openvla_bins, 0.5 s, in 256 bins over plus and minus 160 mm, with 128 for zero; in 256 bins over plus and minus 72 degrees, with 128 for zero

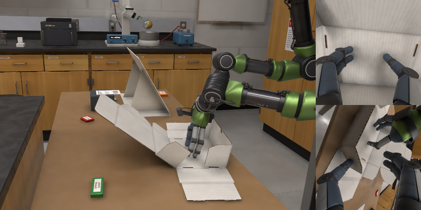R 164 41 1170, -52 74 -43, -36 -64 -68, 71, tips 0 -46 145, 12 43 147, -12 43 147. L 109 144 1058, -27 94 23, -8 -26 96, 70, tips 0 44 146, 12 -43 147, -12 -43 147. Base. Camera 464, 3 -96 -29

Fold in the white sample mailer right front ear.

144 147 93 113 74 118 140 128 129 128 128 128 128 128 128 128 128 128 128 128 128 128 145 128 128 128 128 128 128 128 129 128 128 128 128
